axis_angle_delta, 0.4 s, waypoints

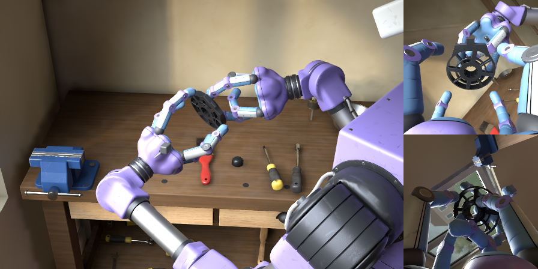R 577 -94 326, 72 64 -27, -70 67 -25, 0, tips 0 -45 179, 28 1 181, 0 -26 113, -27 0 181. L 585 -46 307, -8 -94 34, -99 11 6, 141, tips 0 81 179, 81 0 179, 0 -80 179, -81 0 179. Camera -190 772 1066, 56 -59 -58, -73 -69 0

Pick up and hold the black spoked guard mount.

right position: 0.1 1.9 -0.6; rotation: -0.91 0.16 -0.37 0.6; gripper: 0.0; thumb: 0.0 -0.1 0.1; index: -1.3 -0.1 -0.6; middle: 0.0 0.0 0.0; ring: 1.2 0.0 -0.6
left position: 0.0 0.0 0.0; rotation: -0.35 0.85 -0.40 0.5; gripper: 14.2; thumb: 0.0 0.0 0.0; index: 0.0 0.0 0.0; middle: 0.0 -0.1 0.0; ring: 0.0 0.0 0.0
